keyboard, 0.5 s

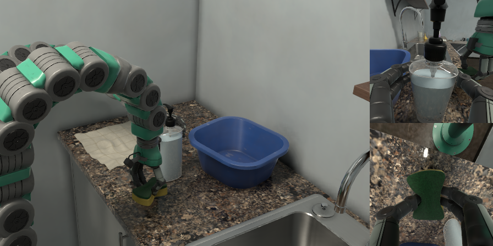R -86 827 1155, 0 100 -1, -77 1 64, 26, tips 0 -24 145, 12 19 146, -12 19 146. L -25 747 1331, 56 18 -81, -83 1 -57, 74, tips 0 49 146, 12 -42 146, -12 -42 146. Camera 1817, 1 47 88, 100 -3 0

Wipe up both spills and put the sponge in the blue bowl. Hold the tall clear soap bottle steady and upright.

R> d4 r10 s1 q1 x15 L> x15
